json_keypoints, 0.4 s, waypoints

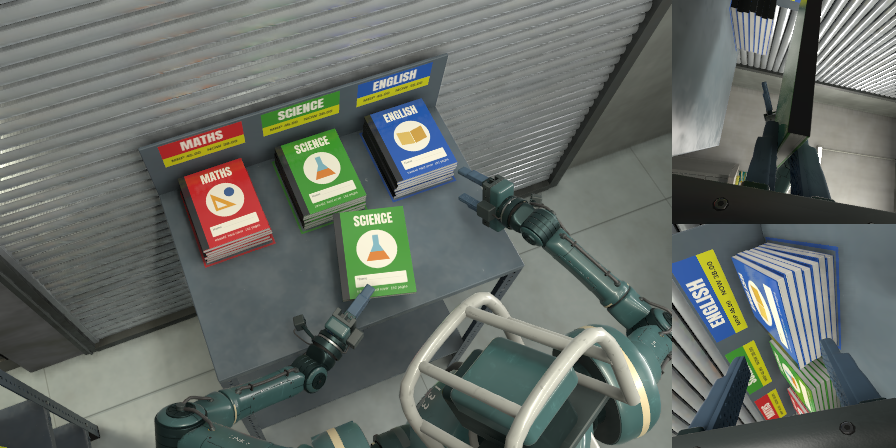R 560 -277 1008, 87 29 -41, -43 1 -90, 63. L 411 19 987, 53 -84 8, -4 7 100, 12. Base. Camera -15 287 2302, 41 -18 -90, -37 -93 2
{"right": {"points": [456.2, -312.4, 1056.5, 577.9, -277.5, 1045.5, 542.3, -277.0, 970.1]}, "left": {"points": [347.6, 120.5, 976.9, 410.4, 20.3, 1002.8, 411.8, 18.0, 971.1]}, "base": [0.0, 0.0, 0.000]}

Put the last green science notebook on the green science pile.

{"right": {"points": [375.6, -316.9, 1063.0, 500.8, -293.0, 1062.1, 471.6, -297.5, 981.4]}, "left": {"points": [431.7, 140.7, 1038.5, 464.1, 25.5, 1025.3, 473.2, 31.7, 1008.6]}}
